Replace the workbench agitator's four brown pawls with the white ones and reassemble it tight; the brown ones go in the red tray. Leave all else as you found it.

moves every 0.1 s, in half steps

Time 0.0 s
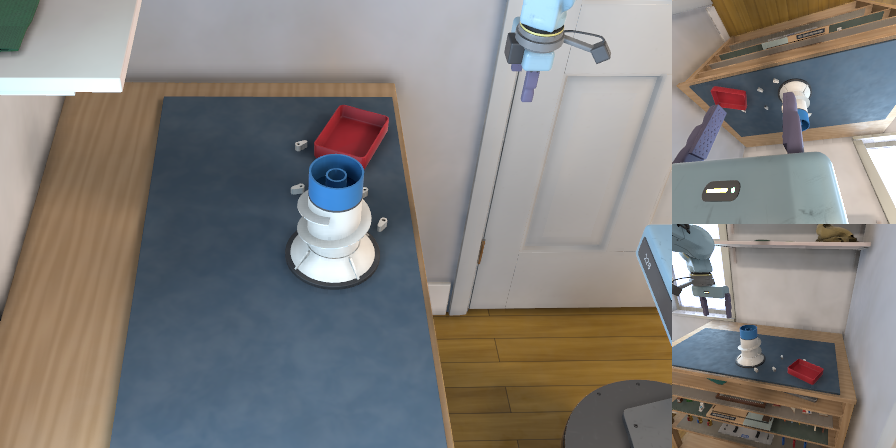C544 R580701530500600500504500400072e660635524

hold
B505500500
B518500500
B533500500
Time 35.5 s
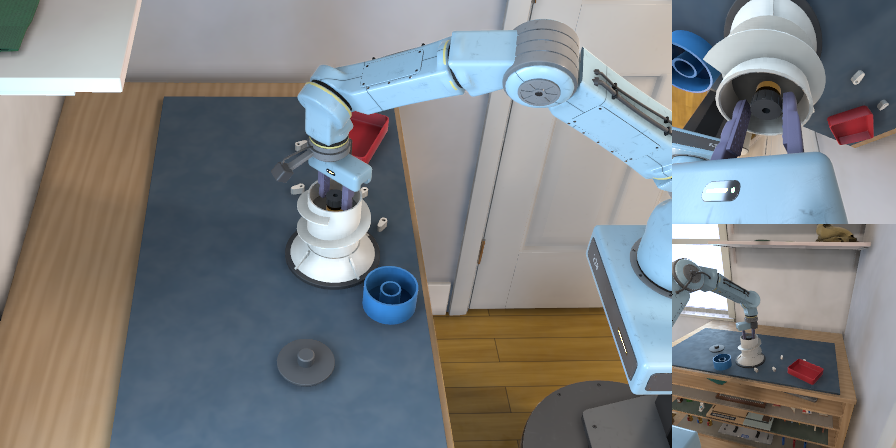C544 R506756532500600500432500573038e578673509

R517500508500620500500
R518500505500620500500
R519502501500618500500
R513500494500598500500
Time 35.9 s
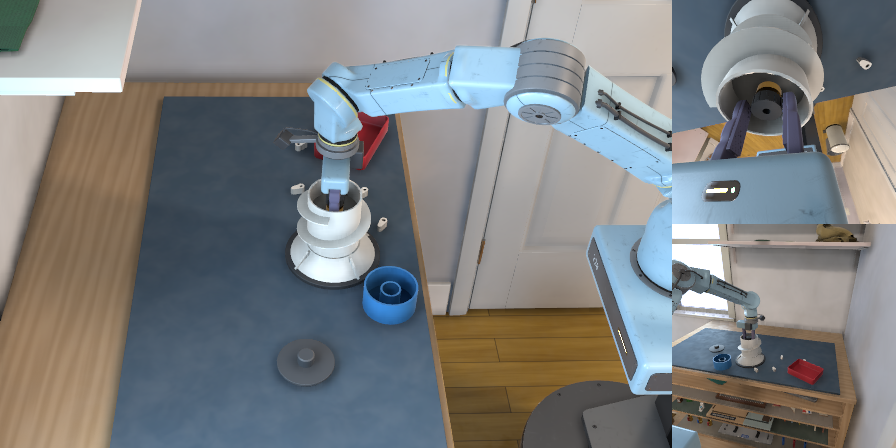C544 R510756533500600500514500599038e578675500

R508498490500576500461
R504500493500544500500
hold
hold
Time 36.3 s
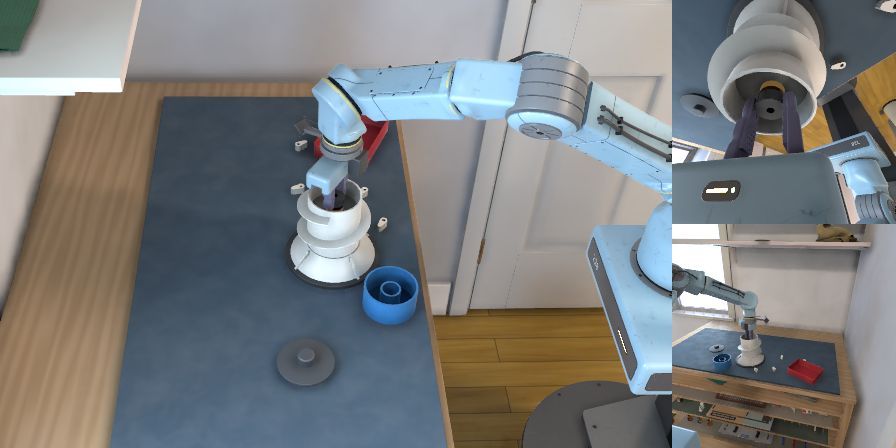C544 R511756532499600500549501587028e578676495

hold
hold
hold
hold
R498502501500474500500e502492516
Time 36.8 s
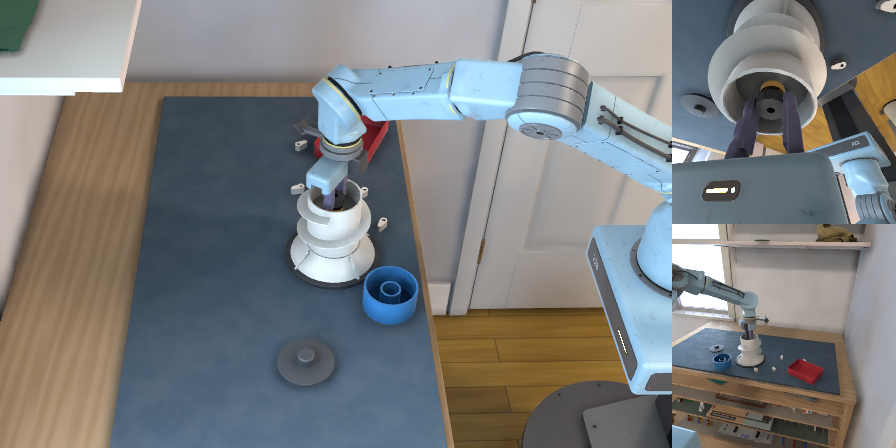C544 R511756532499600500549501587027e578676495

R494502502500444500500
R490502501500414500500
R487500499500392500500
R487500497500382500500
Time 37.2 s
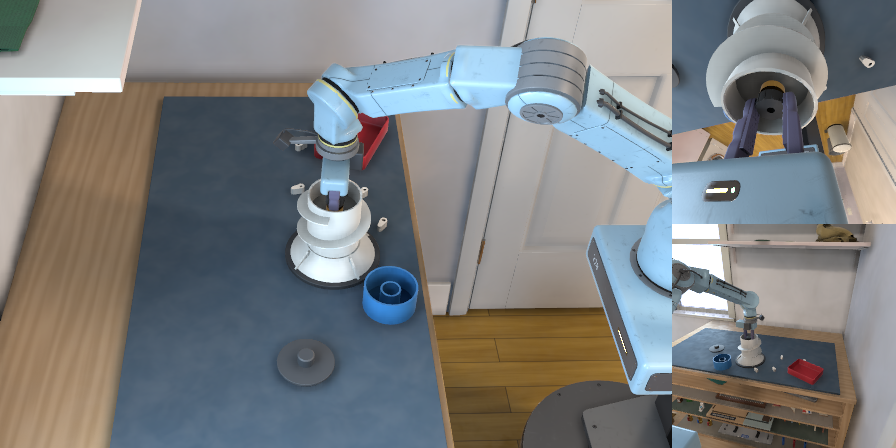C544 R509756532500600500494500600027e578674502

R488500495500376500500
R490500492500378500500
R491500490500380500500
R495500489500380500500
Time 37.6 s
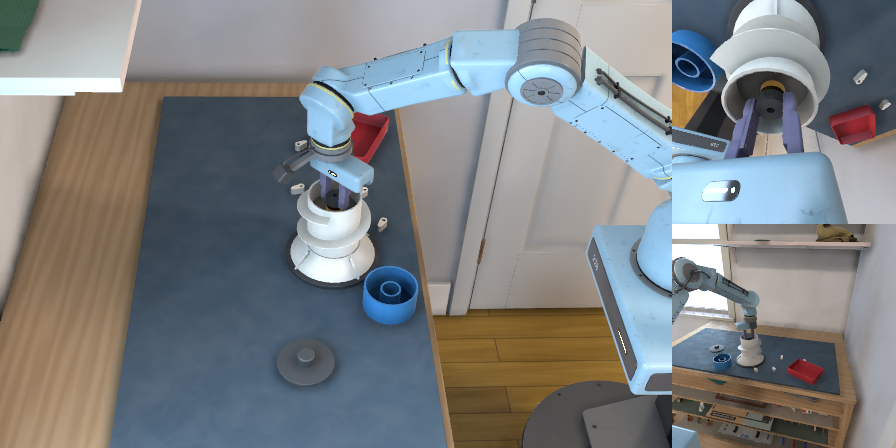C544 R507756531500600500417500556027e578672510

R497500488500380500500
R499500488500380500500
R503500489500382500500
R505500488500380500500
